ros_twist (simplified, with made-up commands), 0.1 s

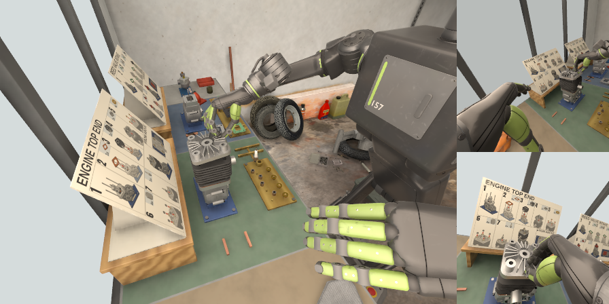R 499 -163 272, 33 20 -92, 89 -39 24, 5, tips 17 35 123, 20 53 121, 4 58 127, -12 80 121, -28 106 101. L 411 231 359, 4 -51 -86, -88 38 -27, 96, tips 8 29 114, 22 -117 119, 4 -118 124, -14 -119 117, -38 -123 85. Base. Camera 610 320 623, -20 -73 -65, -95 30 -4

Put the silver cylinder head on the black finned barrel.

right_twist: {linear: {x: -0.007, y: -0.004, z: -0.014}, angular: {x: -0.03, y: -0.10, z: -0.01}}
right_gripper: {position: 0.000}
right_thumb: {thumb_x: 0.000, thumb_y: 0.000, thumb_z: 0.000}
right_index: {index_x: 0.000, index_y: 0.000, index_z: 0.000}
right_middle: {middle_x: 0.000, middle_y: 0.000, middle_z: 0.000}
right_ring: {ring_x: 0.000, ring_y: 0.000, ring_z: 0.000}
right_little: {little_x: 0.000, little_y: 0.000, little_z: 0.000}
left_twist: {linear: {x: 0.000, y: 0.000, z: 0.000}, angular: {x: 0.00, y: 0.00, z: 0.00}}
left_gripper: {position: 0.096}
left_thumb: {thumb_x: 0.000, thumb_y: 0.000, thumb_z: 0.000}
left_index: {index_x: 0.000, index_y: 0.000, index_z: 0.000}
left_middle: {middle_x: 0.000, middle_y: 0.000, middle_z: 0.000}
left_ring: {ring_x: 0.000, ring_y: 0.000, ring_z: 0.000}
left_little: {little_x: 0.000, little_y: 0.000, little_z: 0.000}
cmd_vel: {linear: {x: 0.000, y: 0.000}, angular: {z: 0.00}}
